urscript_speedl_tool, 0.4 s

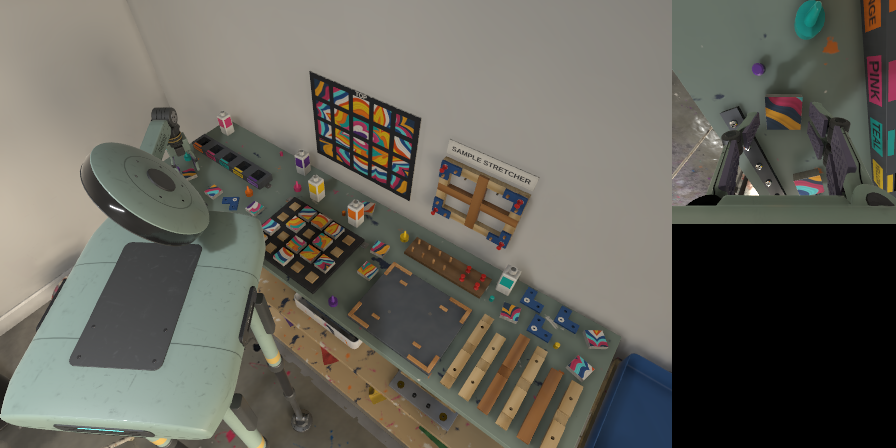R -649 1119 1240, 1 100 0, 86 0 51, 62. Base. Camera 1162, -3 77 64, 100 4 0

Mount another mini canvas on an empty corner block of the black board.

speedl(in_tool([0.002, -0.001, 0.017, 0.00, 0.00, 0.00]), a=5)
rq_move(123)
set_base([0.000, 0.000, 0.000])
